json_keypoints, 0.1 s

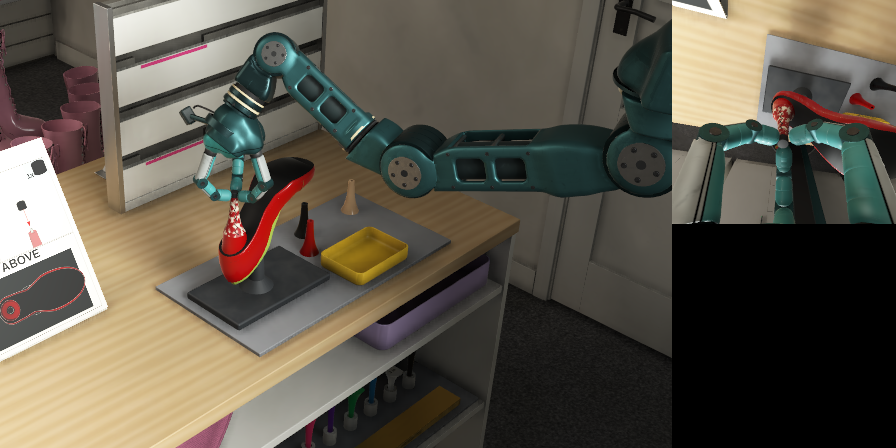R 685 52 1111, 0 0 -100, -58 -82 0, 14, tips 0 -15 137, 13 8 137, -13 8 137. Base. Camera -67 1321 1955, 35 -78 -52, -90 -44 5
{"arm": {"points": [684.5, 51.8, 1231.5, 694.4, 65.7, 1111.5, 674.7, 37.8, 1111.5], "thumb": [0.0, -15.0, 136.8], "index": [13.5, 7.8, 136.7], "middle": [-13.5, 7.8, 136.7]}, "base": [0.0, 0.0, 0.000]}

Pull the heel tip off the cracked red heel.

{"arm": {"points": [684.5, 51.7, 1231.5, 692.3, 62.7, 1111.5, 676.7, 40.6, 1111.5], "thumb": [0.0, -16.0, 136.8], "index": [8.5, 4.8, 136.7], "middle": [-8.5, 4.8, 136.7]}}
